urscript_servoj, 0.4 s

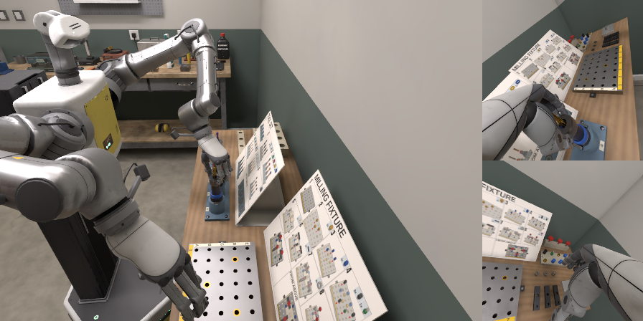R joints 45 133 -61 109 -82 44 -141, 413 -618 294, 0 0 -100, 81 -59 0, 104, tips 9 -10 133, 25 112 135, 7 113 135, -11 113 131. L joints 113 29 -102 106 -111 40 -109, 490 -130 160, 0 1 -100, -69 72 1, 34, tips 14 -25 134, 25 -75 135, 7 -74 135, -11 -69 131. Torso joints 687. Base. Camera 504 -904 735, 8 83 -55, 100 -10 0
servoj([0.7932, 2.3254, -1.0623, 1.8941, -1.4233, 0.7592, -2.4626]) # right
rq_move(0) # right
set_thumb([0.009, -0.010, 0.133]) # right
set_index([0.025, 0.112, 0.135]) # right
set_middle([0.007, 0.113, 0.135]) # right
set_ring([-0.011, 0.113, 0.131]) # right
servoj([1.9768, 0.4978, -1.7735, 1.8524, -1.9295, 0.7027, -1.9035]) # left
rq_move(172) # left
set_thumb([0.014, -0.025, 0.134]) # left
set_index([0.025, -0.075, 0.135]) # left
set_middle([0.007, -0.074, 0.135]) # left
set_ring([-0.011, -0.069, 0.131]) # left
set_torso([0.687])
set_base([0.000, 0.000, 0.0000])

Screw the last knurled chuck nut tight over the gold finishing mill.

servoj([0.7923, 2.3259, -1.0649, 1.8959, -1.4260, 0.7557, -2.4602]) # right
servoj([1.8475, 0.5771, -1.7745, 1.7548, -1.5082, 0.4728, -2.8074]) # left
rq_move(209) # left
set_thumb([0.014, -0.047, 0.128]) # left
set_index([0.023, -0.060, 0.132]) # left
set_middle([0.006, -0.068, 0.134]) # left
set_torso([0.688])
set_base([0.000, 0.000, 0.0001])
